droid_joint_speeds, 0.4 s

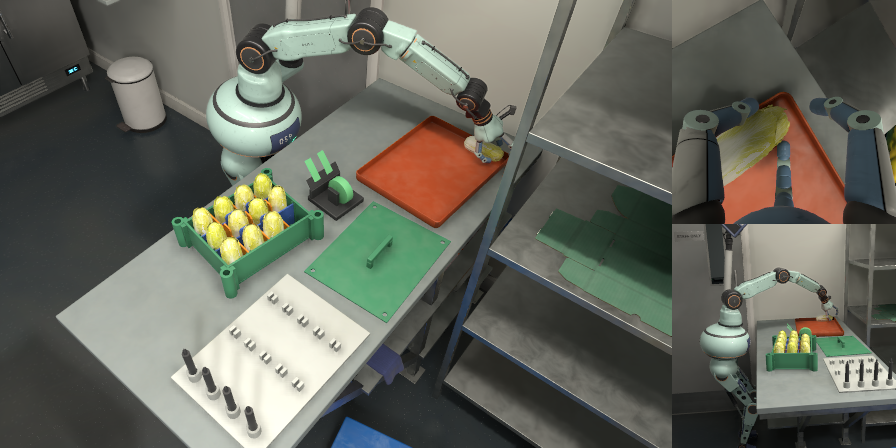R joints -19 57 56 17 31 70, 711 305 50, 40 34 -85, 48 -87 -12, 66, tips 0 -41 147, 35 21 146, -36 20 147. Torso joints 281. Base. Camera 1125 -1050 1152, -42 53 -74, 78 63 1

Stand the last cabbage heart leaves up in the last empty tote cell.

[0.00, 0.03, 0.00, 0.01, -0.03, -0.01, 0.65, 0.000, 0.017, -0.002, -0.010, -0.009, -0.002, 0.013, -0.005, -0.002, 0.000, 0.000, 0.000, 0.000]
